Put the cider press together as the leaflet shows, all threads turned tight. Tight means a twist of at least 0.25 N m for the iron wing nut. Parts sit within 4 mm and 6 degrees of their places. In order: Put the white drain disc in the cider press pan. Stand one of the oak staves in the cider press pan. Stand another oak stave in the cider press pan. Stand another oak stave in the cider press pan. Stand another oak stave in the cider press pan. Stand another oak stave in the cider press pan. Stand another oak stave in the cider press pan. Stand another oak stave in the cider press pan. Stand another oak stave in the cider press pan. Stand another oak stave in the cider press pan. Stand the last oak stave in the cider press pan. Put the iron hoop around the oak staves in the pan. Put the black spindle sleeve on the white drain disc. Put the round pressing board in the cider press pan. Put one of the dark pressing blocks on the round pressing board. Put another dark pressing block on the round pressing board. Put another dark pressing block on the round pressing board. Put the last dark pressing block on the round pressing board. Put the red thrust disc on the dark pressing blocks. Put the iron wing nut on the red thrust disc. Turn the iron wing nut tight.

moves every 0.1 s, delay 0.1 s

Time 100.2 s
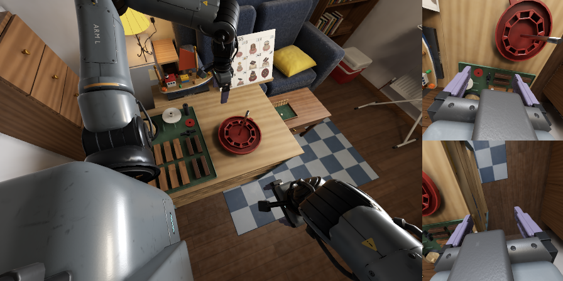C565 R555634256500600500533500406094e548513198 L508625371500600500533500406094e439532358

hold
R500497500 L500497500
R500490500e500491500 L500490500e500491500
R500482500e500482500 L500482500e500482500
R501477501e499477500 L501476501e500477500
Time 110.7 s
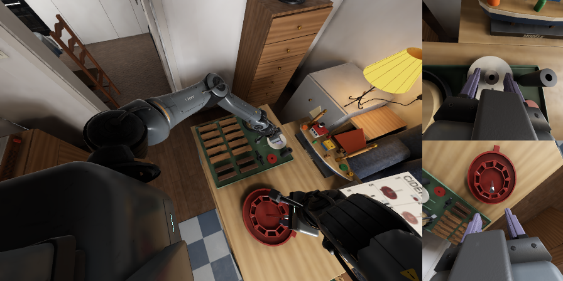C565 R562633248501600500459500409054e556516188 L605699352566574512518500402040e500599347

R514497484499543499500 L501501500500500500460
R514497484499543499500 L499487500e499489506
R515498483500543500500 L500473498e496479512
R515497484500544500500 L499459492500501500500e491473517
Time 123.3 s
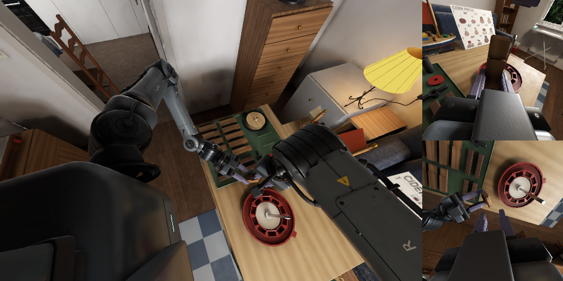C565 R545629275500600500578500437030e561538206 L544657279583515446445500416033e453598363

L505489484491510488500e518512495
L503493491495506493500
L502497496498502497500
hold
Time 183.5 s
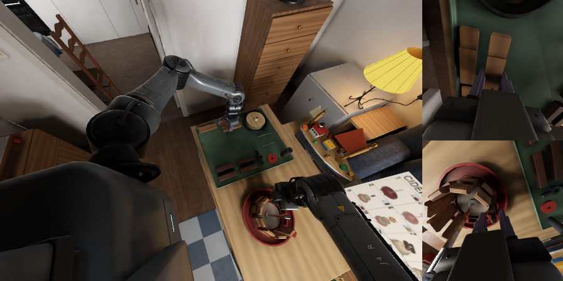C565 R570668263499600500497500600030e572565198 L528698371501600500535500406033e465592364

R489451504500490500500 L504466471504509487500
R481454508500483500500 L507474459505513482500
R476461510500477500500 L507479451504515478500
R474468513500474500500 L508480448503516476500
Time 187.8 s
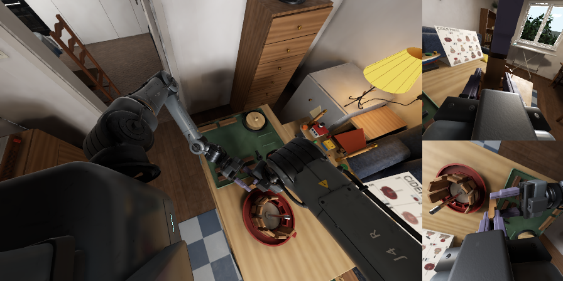C565 R545640274500600500422500563011e562541207 L544654275578500437437500422050e448604361

R523509494500516500500 L471504532504496506500
R527511499500523500500 L468507543508491511497
R528513503500528500500 L469510549511487516500
R529514503500530500500 L472512550512485519500
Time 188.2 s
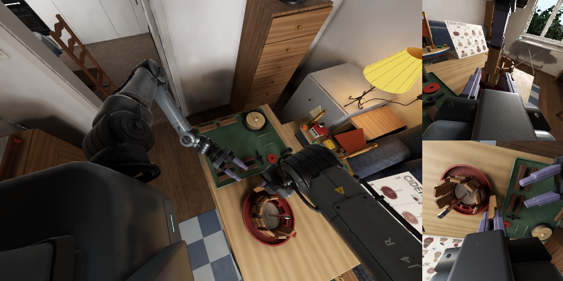C565 R556645272499600500443499582011e565547205 L531656290583515446445500416050e433588364

R529513502500531500500 L475513550512484522500
R529513500500531500500 L475514550511483523500
R528514497500531499500 L475513551509483523500
R526514495500531499500e504514496 L475513550508483524500e476467492
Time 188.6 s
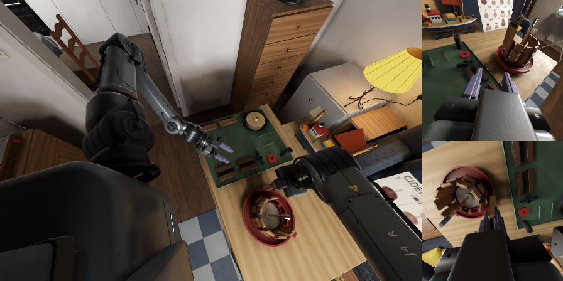C565 R569651273499600500487500599011e568555204 L519662312582550472467500405047e421569362

R524514492500531500500e505513494 L475513550506483525500
R523514489500531500500 L475514550504483525500
R521515486500530500500 L475514551503484526500
R517515485500527500500 L475513551502484526500
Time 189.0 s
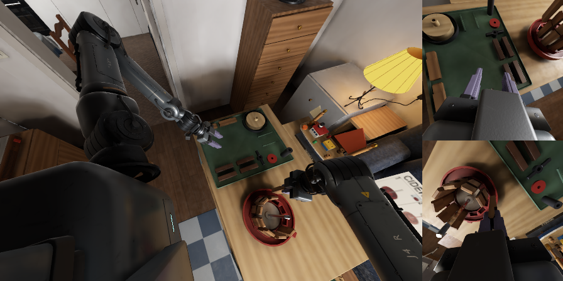C565 R578656270499600500528500596011e570560202 L509667331565576493490499401047e415560359

R509515483500519500500 L475513552500483526500
R500515483500512500500 L475514551498483526500
R496517486 L475516550496483526500
R496518491 L476519547495484524500
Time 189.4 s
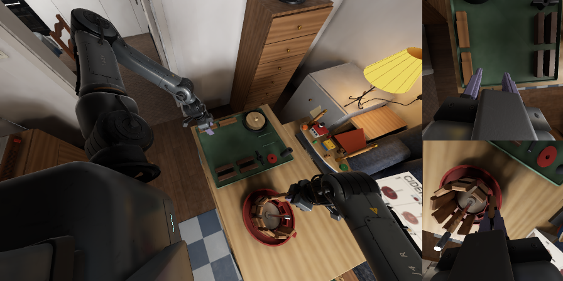C565 R582664262500600501557500582011e573567194 L496673357527596505518500402047e419562361

R497513496500500500500 L481528537495487519500
R499507499 L487537525495491514500
L494537512497495508500
R500500500 L498531504
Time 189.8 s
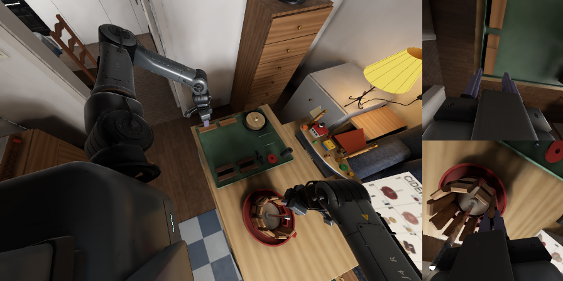C565 R581669260499600501557500582011e574569193 L488686371502600500535500406047e429574365

L499518501500500501500
hold
L501500499
R500500500
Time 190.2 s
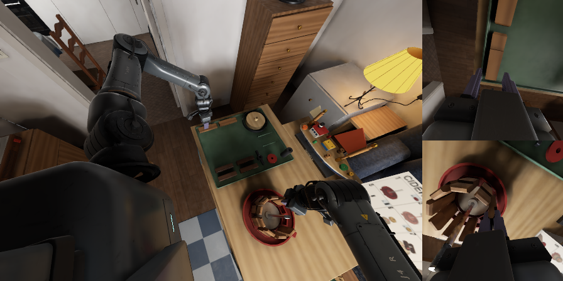C565 R581669260499600501557500582011e574569193 L488692372500600500536500407047e431576365

hold
hold
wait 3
R500505500 L500512499
R500510500 L500523499
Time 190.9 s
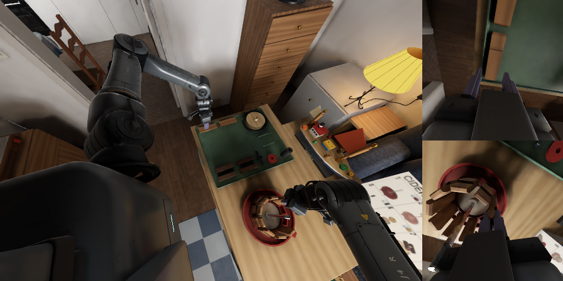C565 R581669260499600501557500582011e574570194 L488693372500600500536500407047e431577365

R499513500 L500527499
R500512500 L501523500
R500510500 L501514500
R500506500500500500519 L500505500500500500460
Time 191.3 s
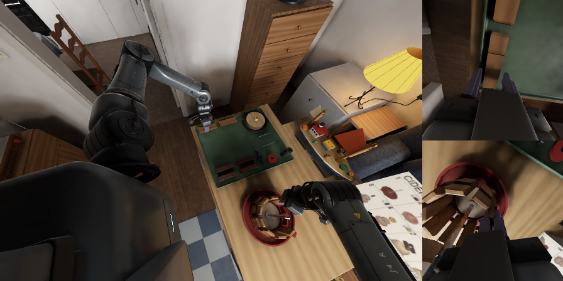C565 R581674260499600501557500582011e573573194 L489703371500600500536500407047e435583365

R500503501 L499500501500500500460
R500501500 L500499500500500500460
L500500500
hold
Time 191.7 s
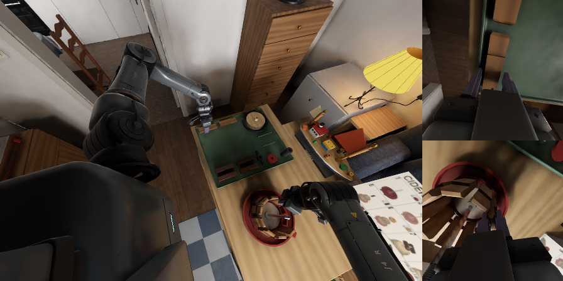C565 R581676260499600501557500582030e573573195 L489704371500600500536500407043e435583365

L500500500500500500464
R500498500 L500497500
R500487500 L500486500
R500474501e502481497 L501473499
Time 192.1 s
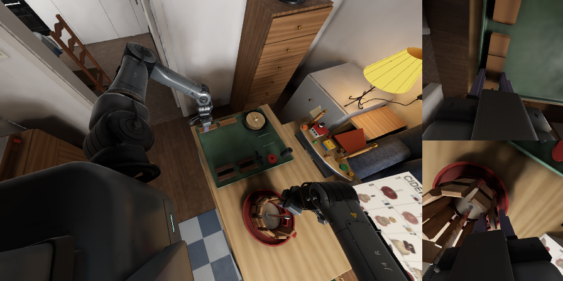C565 R581675260499600501557500582030e573572194 L488703371500600500536500407033e434581365

R500460501 L505464493501502497500
R500451500500499500500 L509461485502505493500
R495450502500493500500e496459499 L515467471504510487500
R488454504499487500500e493458503 L523475459505513481500
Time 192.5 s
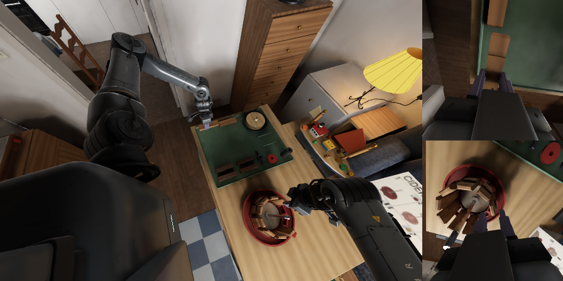C565 R581657260500600501555499583030e573558192 L491687367508600503531500405033e426571364

R483463506499480500500e492469506 L526480451504515478500
R479473508500475501500e493478505 L528482449503516476500
R477481510500472501500 L529483448501516475500
R476486511500471500500 L529482448500516475500e494500498
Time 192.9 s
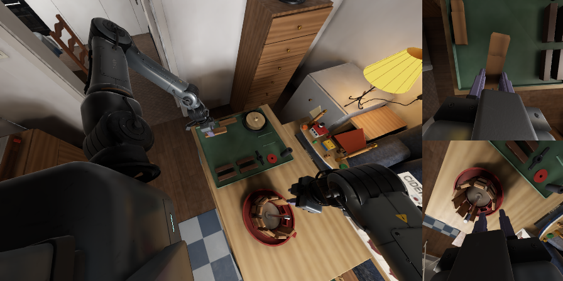C565 R573642263499600500526500597030e570547194 L503679345540591503508500400033e421564362

R476488511500472500500 L528482449499516476500
R476489510500472500500 L529482449498516475500
R476489510500472500500 L529482449496516475500
R476490509500472500500 L528482449495516476500
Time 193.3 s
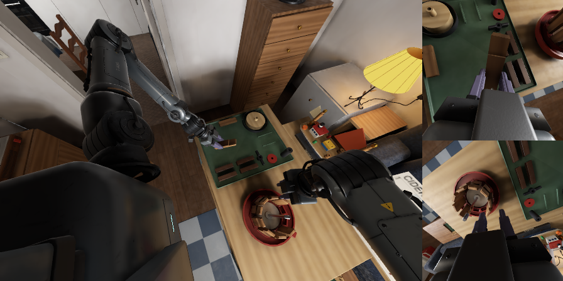C565 R562637268500600500483500598030e566541199 L516671323569571489484500401033e423570363

R477490510500472500500 L528483449493516476500
R476490510500472500500 L528483449492516477500
R477490510500472500500e487485511 L528483449491516478500
R479491509500474500500 L528483450489515478500
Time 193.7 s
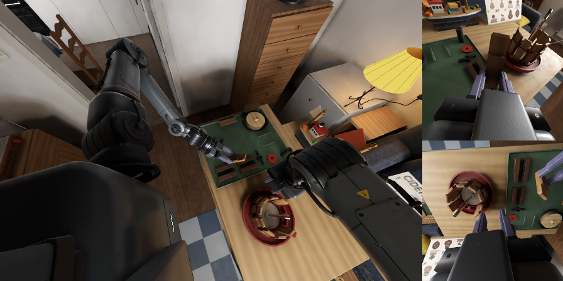C565 R551632272500600500443500582030e561535204 L529663301584541464461500408033e431585364

R483493507500480500500 L527483451488515479500
R488494505501486500500 L525484454489514482500e532538493
L520487463490512486500
R498499501500498500500 L514490474493508490500
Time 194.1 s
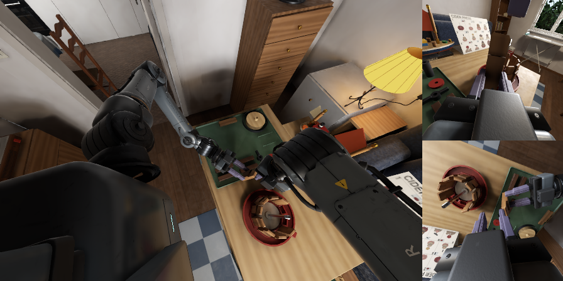C565 R545629275500600500423500563030e558532206 L541656280581508442442500419033e444602361

L507495487496504495500
hold
hold
hold
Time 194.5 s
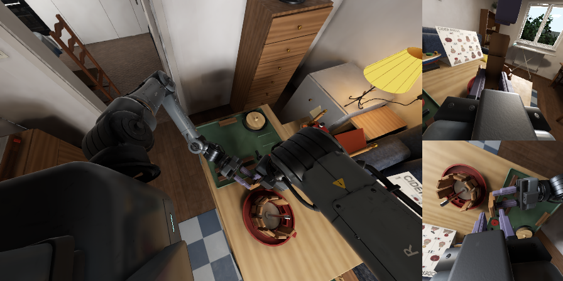C565 R544629275500600500422500563030e558532206 L543654276578500437437500422033e447605360

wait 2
R501511499
R501522499
R500526499500500501500
R500523499500500501470
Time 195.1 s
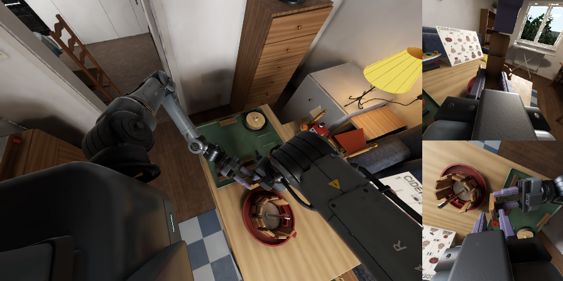C565 R545635275500600500422500563030e560537208 L543654276578500437437500422033e447605360

R501514499
hold
hold
hold
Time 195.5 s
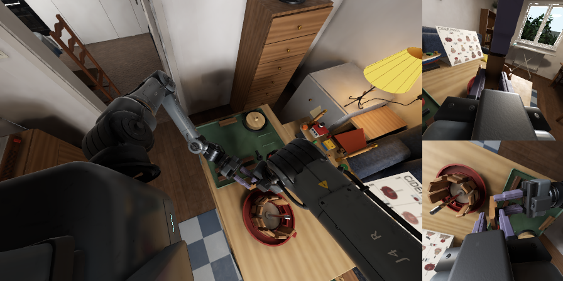C565 R545640274499600500422499563028e560539208 L543654276578500437437500422033e447605360

hold
hold
R500500500
L500500500500500500517
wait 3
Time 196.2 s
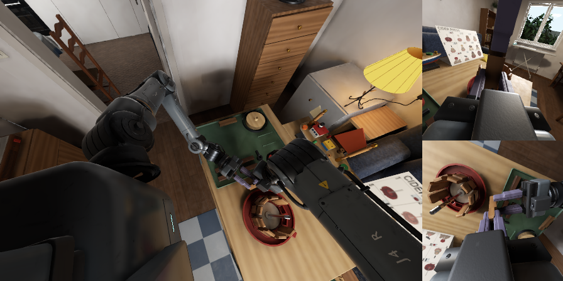C565 R545640274499600500422499563011e560539208 L543654275578500437437500422033e447605360

hold
hold
R502500500500501500500 L498500501
R508503495500503500500 L489500509
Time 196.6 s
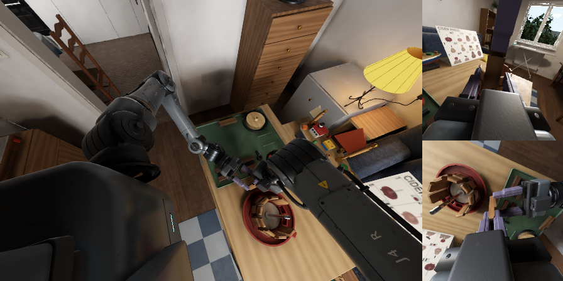C565 R545640274499600500423499563011e560539208 L543654276578500437437500422050e446605360

R516505491500507500500 L480501520501499501500
R522507494500515500500 L477505535505495506500
R527508499500522500500 L478507547508491511497
R529508503500527500500 L485510555511487516500
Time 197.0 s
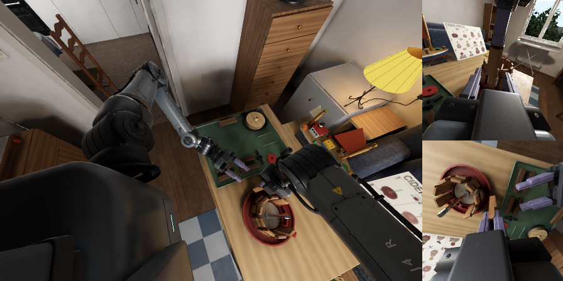C565 R554643272499600500438499578011e564542205 L534655290582511443443500418050e436593363

R530509504500530500500 L491512556512484520500
R531509503500530499500e504513501 L495513556512483522500
R530509502500530499500e503511501 L495513556511483523500
R529509500500530500500 L495513557509484524500
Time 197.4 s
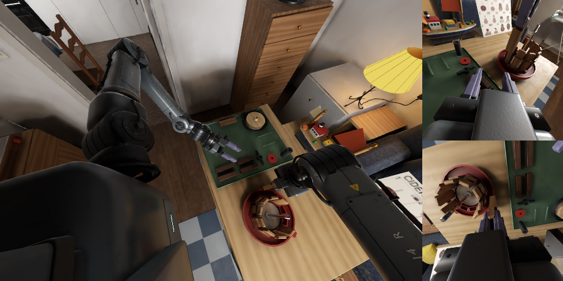C565 R567647274500600500479500598011e566549205 L530661314583546469465500406047e426576364

R527509499500529500500 L495513557507484524500
R522507498500523499500 L495513556506483525500
R516505497500518499500 L495513556505483526500
R513504496500515500500 L495513557503483526500
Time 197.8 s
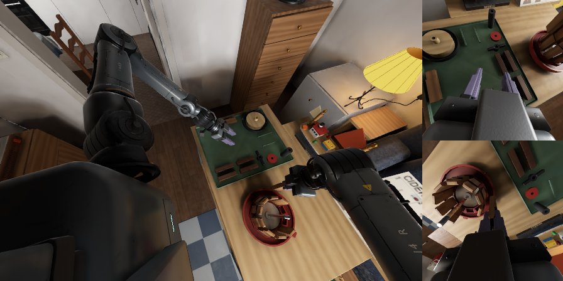C565 R576650273500600501512499599011e567553205 L528666336568573490487499401047e424569363

R513505496500515500500 L495514557501483525500
R516507493500520500500 L495514557500483526500
R519508489500526500500 L495514556498484526500
R520509485500529500500 L496515555496484526500e545526506
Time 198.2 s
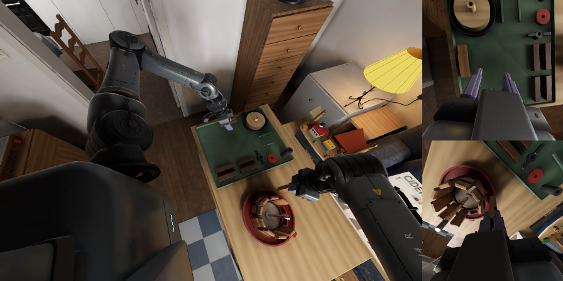C565 R584653270500600500545500589011e570558202 L524673365532595505515500401047e434577366

R517510482500530500500 L495519552495484525500e554526503
R514510479500530500500 L497527541495487519500e551525499
R512510477500530500500 L497538526495491514500e544525495
R508512476500528500500e506502480 L498539513498496508500e530522494
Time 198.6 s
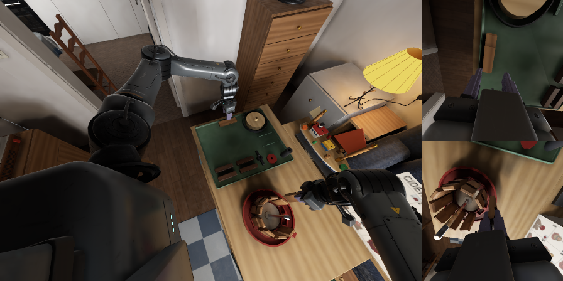C565 R591658261500600500580500560011e573564194 L522684383503600501535500406047e455587366

R505511478500526500500e505498482 L500531504500499503500
R497512481500519500500 L500518500
R489514485500511500500 L501507500500500500500
R488516492500505500500
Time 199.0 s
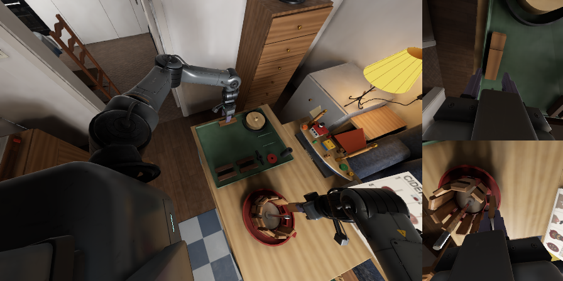C565 R590663253501600501594499534011e576565186 L522692385500600500536500407047e459592365

R491517496 L500500499
R495513499
R498507500
R500502500
